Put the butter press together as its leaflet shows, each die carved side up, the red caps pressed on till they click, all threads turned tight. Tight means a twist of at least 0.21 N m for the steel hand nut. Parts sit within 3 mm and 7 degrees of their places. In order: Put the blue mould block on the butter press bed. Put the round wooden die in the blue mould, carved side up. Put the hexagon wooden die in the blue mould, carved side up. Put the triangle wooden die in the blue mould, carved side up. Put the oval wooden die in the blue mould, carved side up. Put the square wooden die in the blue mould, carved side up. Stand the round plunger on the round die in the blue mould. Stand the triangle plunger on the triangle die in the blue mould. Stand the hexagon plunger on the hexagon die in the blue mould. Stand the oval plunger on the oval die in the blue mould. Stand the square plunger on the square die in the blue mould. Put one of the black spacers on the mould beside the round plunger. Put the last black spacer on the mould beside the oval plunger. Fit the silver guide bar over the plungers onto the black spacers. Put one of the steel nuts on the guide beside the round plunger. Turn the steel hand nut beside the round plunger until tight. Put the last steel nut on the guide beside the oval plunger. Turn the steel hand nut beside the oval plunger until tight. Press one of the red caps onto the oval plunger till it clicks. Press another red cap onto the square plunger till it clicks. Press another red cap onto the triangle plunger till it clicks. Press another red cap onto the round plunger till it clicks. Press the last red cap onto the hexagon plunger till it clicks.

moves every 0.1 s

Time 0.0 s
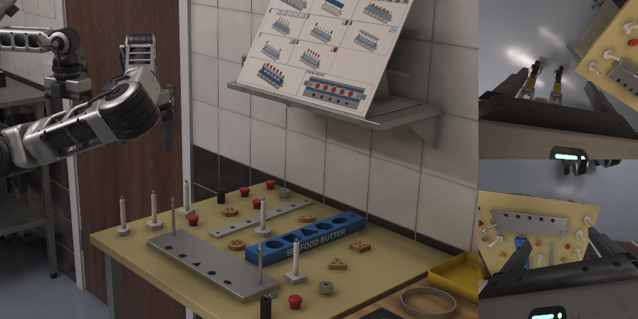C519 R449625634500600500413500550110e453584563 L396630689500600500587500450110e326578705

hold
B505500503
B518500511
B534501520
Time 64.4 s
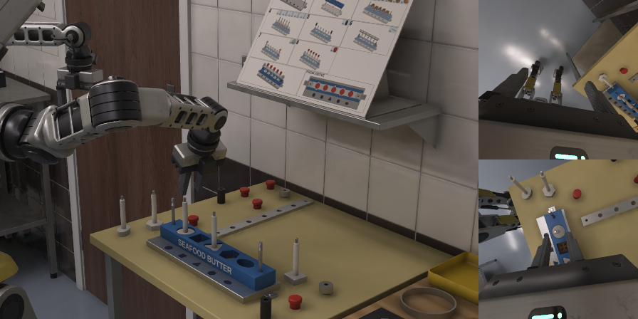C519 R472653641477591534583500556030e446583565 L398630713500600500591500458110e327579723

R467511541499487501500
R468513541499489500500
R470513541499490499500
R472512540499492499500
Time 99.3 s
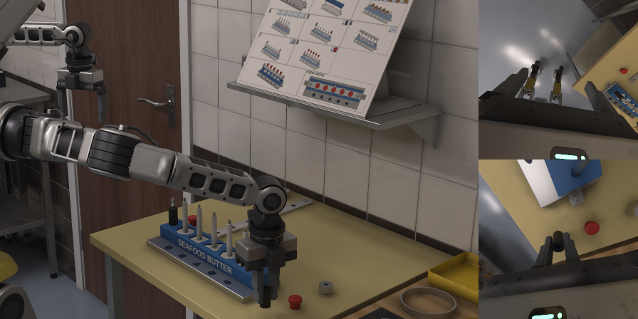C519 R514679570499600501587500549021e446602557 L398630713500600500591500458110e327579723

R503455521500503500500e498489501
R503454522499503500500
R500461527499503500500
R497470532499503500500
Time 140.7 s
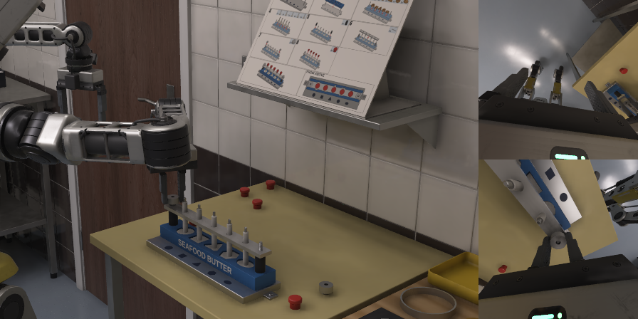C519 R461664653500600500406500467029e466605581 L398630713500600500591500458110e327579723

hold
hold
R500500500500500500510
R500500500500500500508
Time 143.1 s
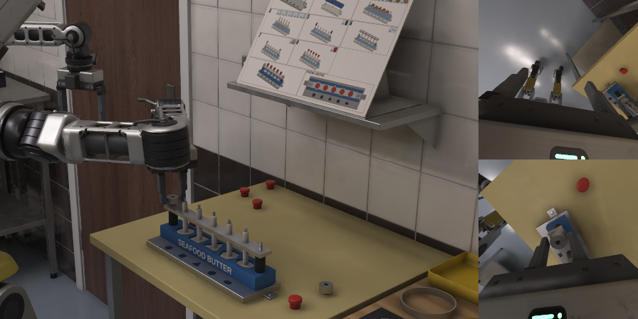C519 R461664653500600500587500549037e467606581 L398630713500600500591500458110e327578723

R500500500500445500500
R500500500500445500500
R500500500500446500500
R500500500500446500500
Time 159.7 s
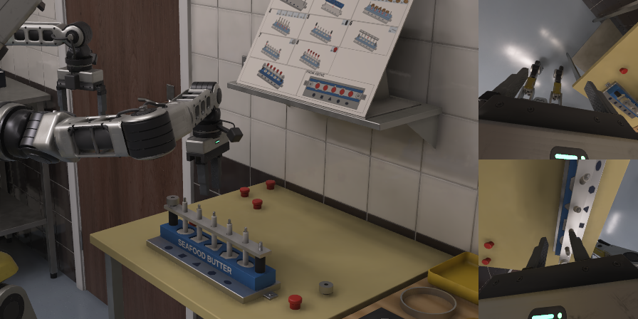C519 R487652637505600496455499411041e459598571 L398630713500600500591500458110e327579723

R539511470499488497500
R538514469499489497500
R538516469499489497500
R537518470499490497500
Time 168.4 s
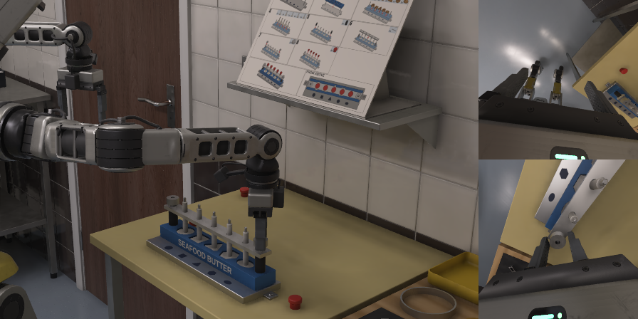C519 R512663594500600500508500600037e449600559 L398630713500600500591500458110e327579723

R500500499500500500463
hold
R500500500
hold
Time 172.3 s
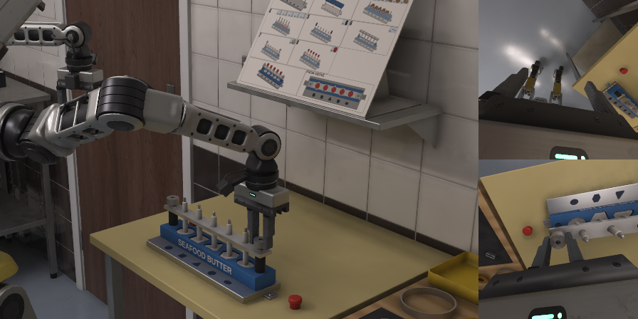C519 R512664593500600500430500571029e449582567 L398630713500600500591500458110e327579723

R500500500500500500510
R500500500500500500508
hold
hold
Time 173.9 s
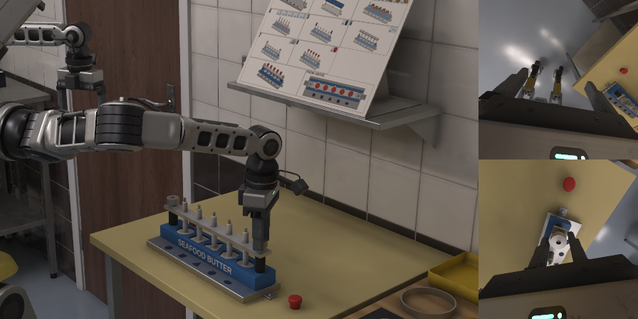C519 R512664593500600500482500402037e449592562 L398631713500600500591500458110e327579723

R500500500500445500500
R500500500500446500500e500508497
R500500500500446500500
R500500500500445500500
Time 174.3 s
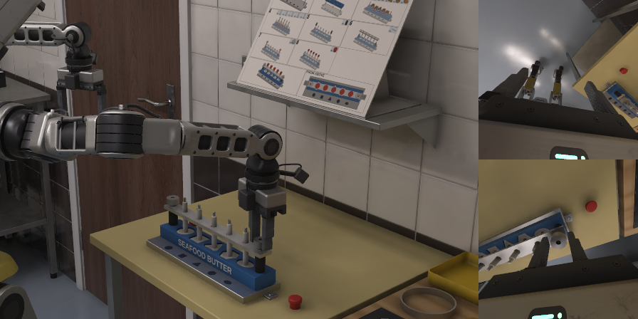C519 R512664593499600500551500414037e449595561 L398630713500600500591500458110e327579723

R500500500500445500500
R500500500500445500500e499508497
R500501500500445500500
R500501500500446500500
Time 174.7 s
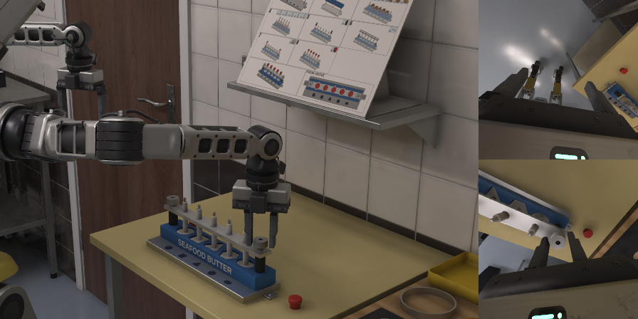C519 R512664593499600500599501489037e449597560 L398630713500600500591500458110e327579723

R500500500500446500500
R500499500500445500500
R500500500500445500500e501506499
R500500500500445500500
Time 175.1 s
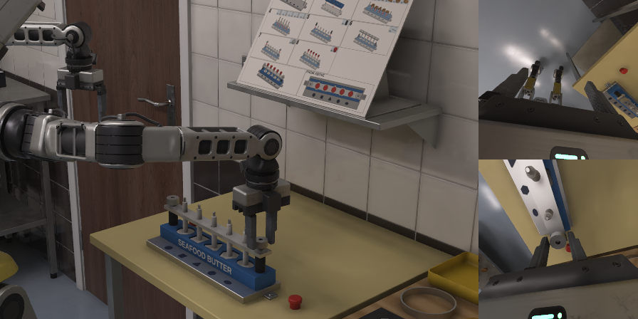C519 R512664593500600500582501557037e449599560 L398630713500600500591500458110e327579723

R500500500500445500500
R500500499500446500500e499505498
R500500500500446500500
R500500500500445500500
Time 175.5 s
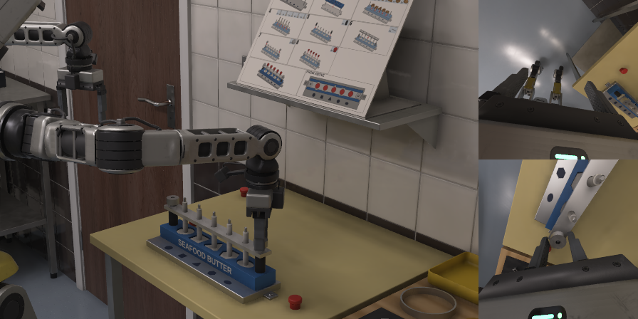C519 R512664593500600500503500600037e448601559 L398630713500600500591500458110e327578723

R500500500499457500500
R500500500500480500500
R500500500500495500500
hold
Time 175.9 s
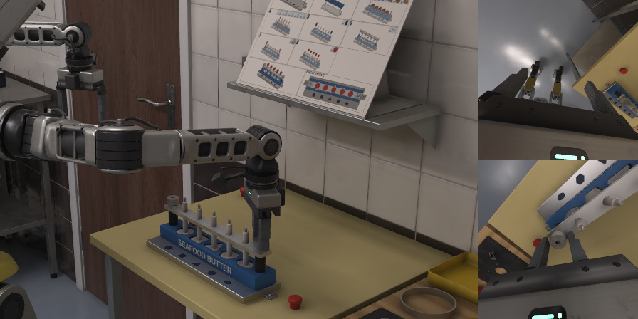C519 R512664593500600500475500597037e448601559 L398630713500600500591500458110e327578723

R500500500500500500464
hold
hold
hold
R500500500500513500500e499502499
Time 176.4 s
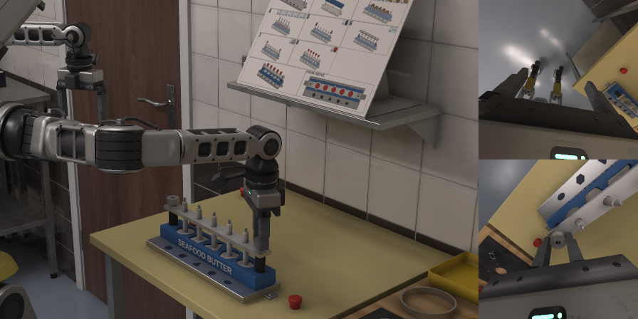C519 R512664593500600500475500597029e448601559 L398630713500600500591500458110e327578723

R500500500500535500500
R500500500500550500500
R500500500500554500500e499498500
R500500500500555500500
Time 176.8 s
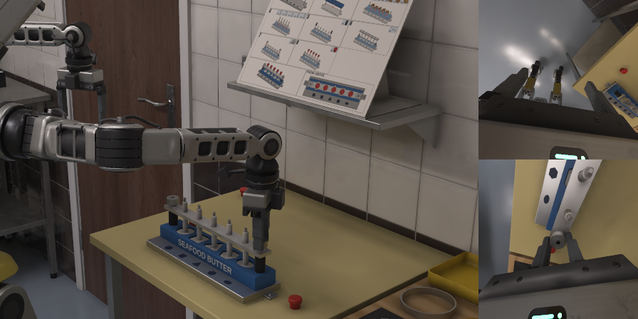C519 R512664593500600499538501592029e449600559 L398630713500600500591500458110e327579723

R500500500500555500500
R500500500500555500500
R500500500500555500500e499498500
R500500501500555500500
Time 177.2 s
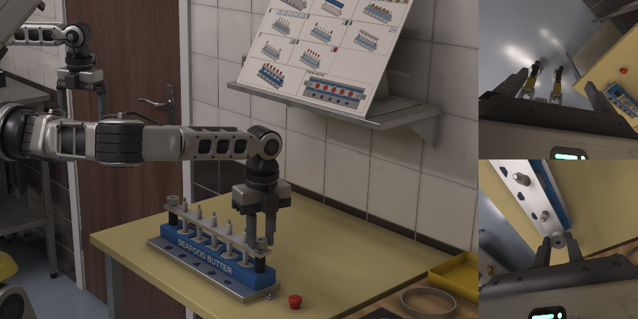C519 R512664593499600500594501534029e449598560 L398630713500600500591500458110e327579723

R500500501500555500500
R500500501500555500500
R500500501500555500500e500497501
R500500501500555500500
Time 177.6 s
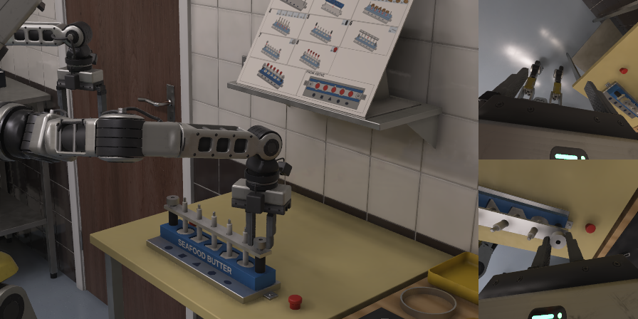C519 R511664593499600500589501454029e449596561 L398630713500600500591500458110e327579723

R501500501501555500500
R501500501500555500500
R501500501500555500500e500496501
R501500501501555499500
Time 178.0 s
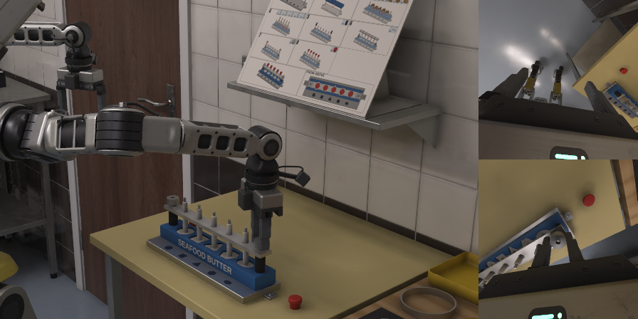C519 R511664593499600500526500404029e449594561 L398630713500600500591500458110e327579723

R501500501500555499500
R501500500500555500500
R501500500501555500500e500495502
R501500500500555500500
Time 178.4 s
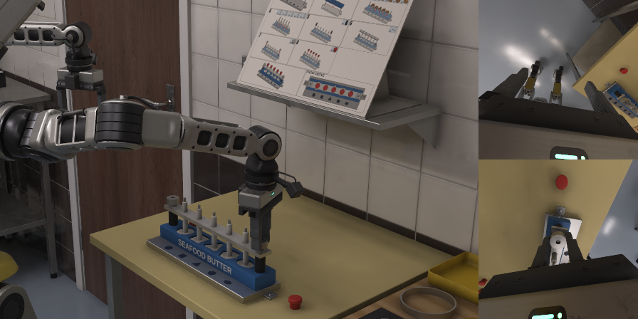C519 R511664593500600500447500415029e449591562 L398631713500600500591500458110e327578723

R501500500500556500500
R501500500500556499500e500493503
R501500500500555500500
R501500500500555500500
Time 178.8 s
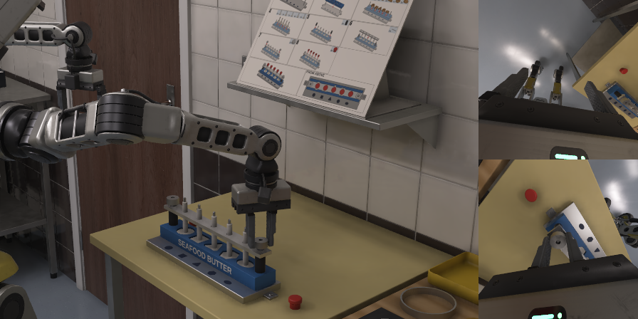C519 R511664593500600500404500472029e449588564 L398630713500600500591500458110e327578723

R501500500500555499500
R501500500500555499500e500493504
R501500500500555500500
R501500500500543500500
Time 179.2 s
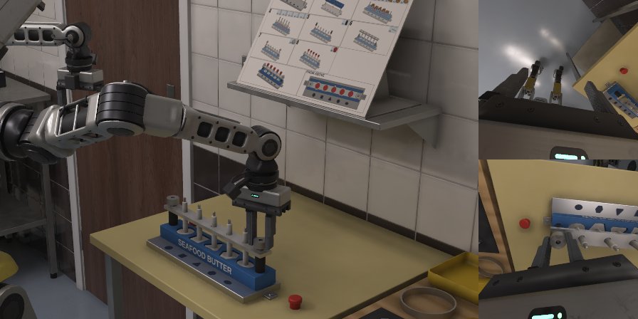C519 R511664593500600500414500552029e449584567 L398631713500600500591500458110e327579723

R501500500500521499500
hold
hold
R500500500500499500510
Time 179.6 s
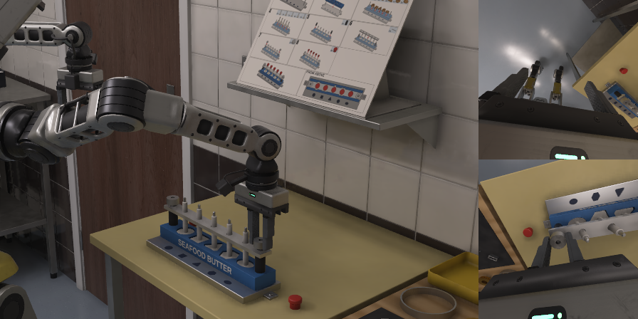C519 R512664593500600500433500574029e449583567 L398630713500600500591500458110e327579723

R500500500500499500508
R500500500
hold
R500500500500496500500
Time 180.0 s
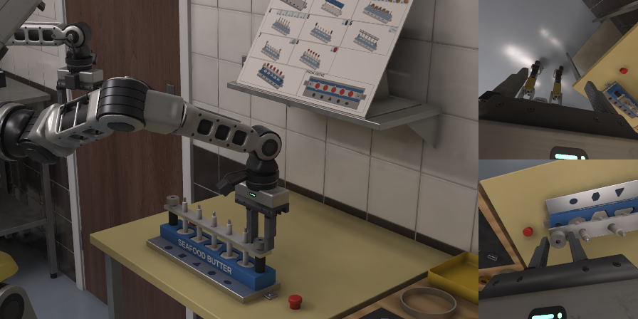C519 R512664593500600500433500574037e449583567 L398630713500600500591500458110e327579723

R500500500500477500500
R500501500500457500500
R500501500500448500500e498511492
R500500500500446499500
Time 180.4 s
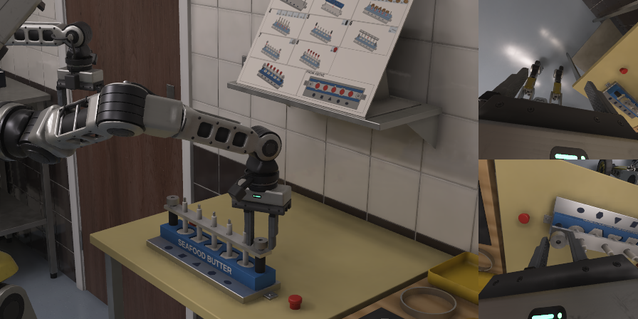C519 R512664593500600500404500529037e449586565 L398630713500600500591500458110e327579723

R500499500500445499500
R499500499499445500500
R500500500499445500500e500511495
R501500500500446500500
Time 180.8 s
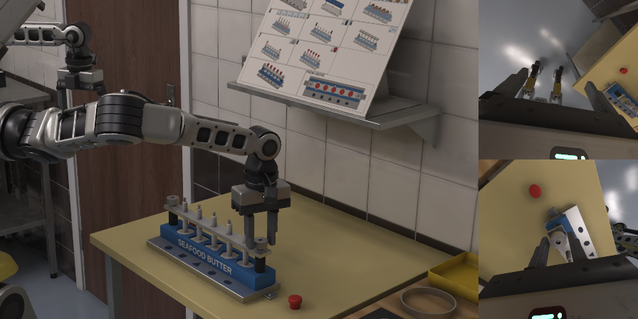C519 R512664593500600500414500449037e449589563 L398631713500600500591500458110e327579723

R500500500500446500500
R499500500500445500500
R500500500500445500500
R500501500500445500500e500509497
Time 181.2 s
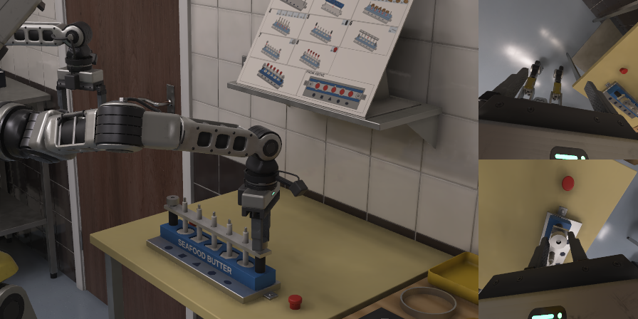C519 R512664593500600501478501402037e449592562 L398630713500600500591500458110e327579723

R500501500500445500500
R500500500500446500500
R500499500500446499500
R500500500500445499500e500507497
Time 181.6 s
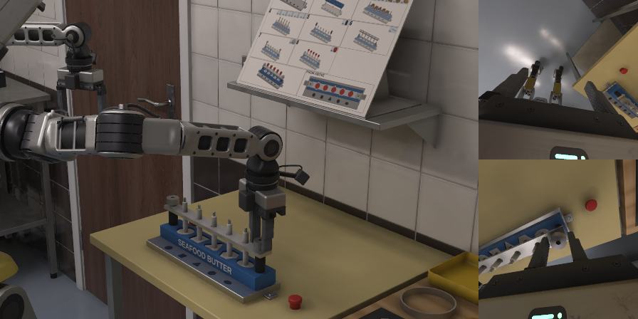C519 R512664593500600501557501418037e449595561 L398630713500600500591500458110e327579723

R500500500499445500500
R500500500500445500500
R500500500500446500500
R500500500500446500500e499506498
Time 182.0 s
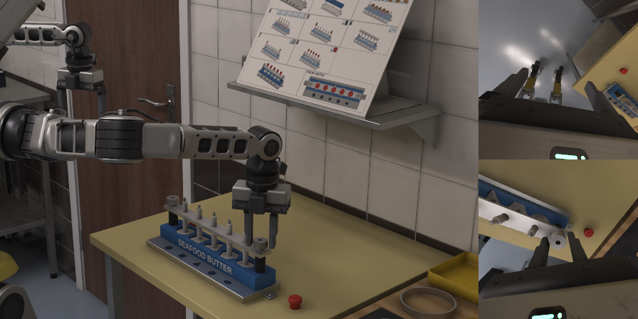C519 R512664593500600500599500485037e449597560 L398631713500600500591500458110e327578723

R500500500500445500500
R500500500500445500500
R500500500499445500500e500505499
R500500500500445500500
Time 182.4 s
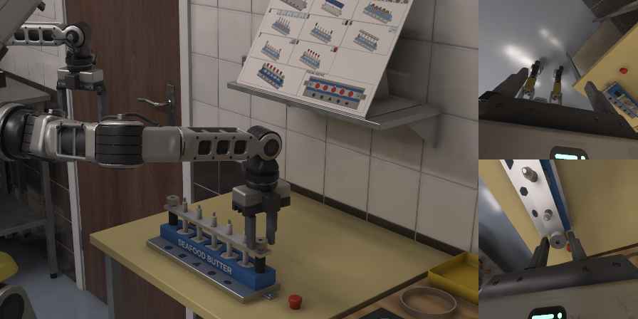C519 R512664593500600499578500563037e449599560 L398630713500600500591500458110e327579723

R500500500500446500500
R500500500500446500500
R500500500500445500500e499505498
R500500500500449500500
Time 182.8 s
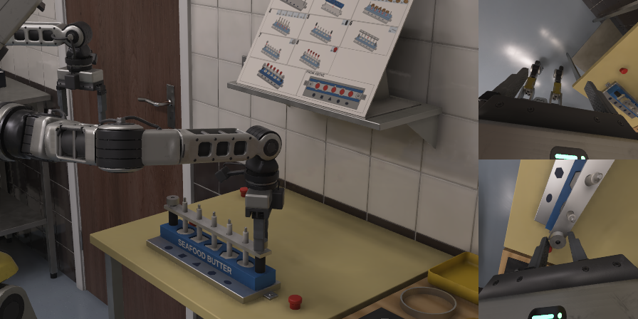C519 R512664593500600500507500600037e448601559 L398630713500600500591500458110e327579723

R500501500500468500500
hold
hold
R500499500500500500463
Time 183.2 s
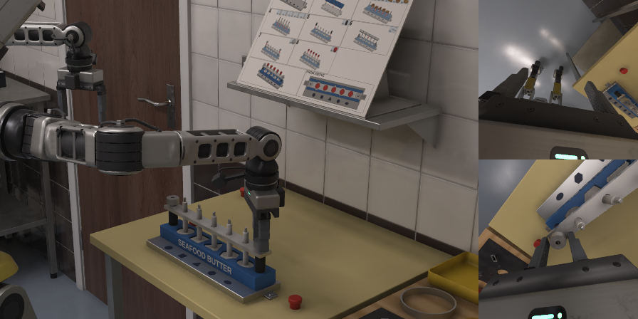C519 R512664593500600500479500598037e448601559 L398630713500600500591500458110e327579723

hold
hold
R500500500
R500500500500504500500
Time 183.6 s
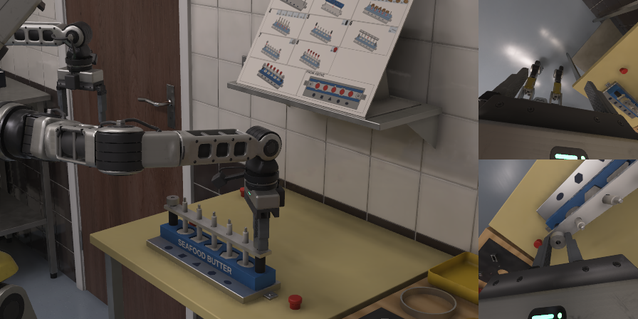C519 R512664593500600500479500598027e448601559 L398630713500600500591500458110e327579723

R500500500500523500500
R500500500500544500500e501499501
R500500500500553500500
R500500500500555500500
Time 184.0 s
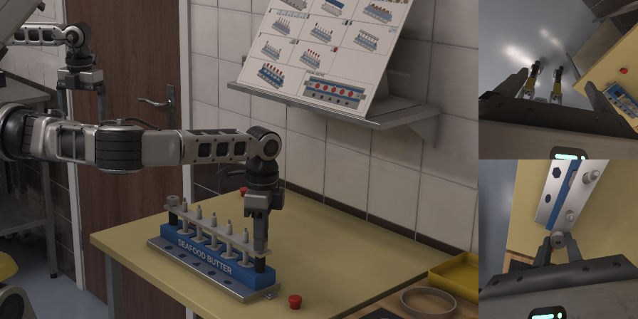C519 R512664593500600500532500595027e448600559 L398631713500600500591500458110e327579723

R500500500500555500500e501498501
R500500500500555500500
R500500500500555500500
R500500500500555500500
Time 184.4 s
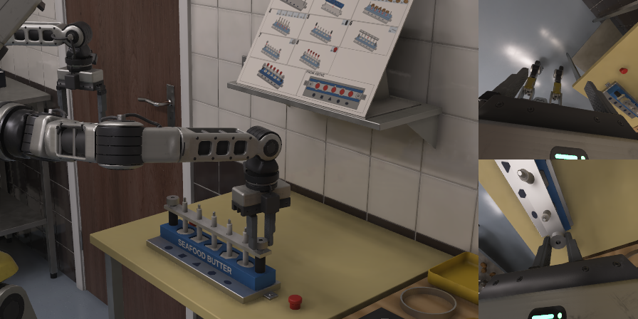C519 R512664593500600500587500550027e449599560 L398630713500600500591500458110e327579723

R500500500500555500500e500497501
R500500501500555500500
R500500501501555500500
R500500501501555500500e500496501
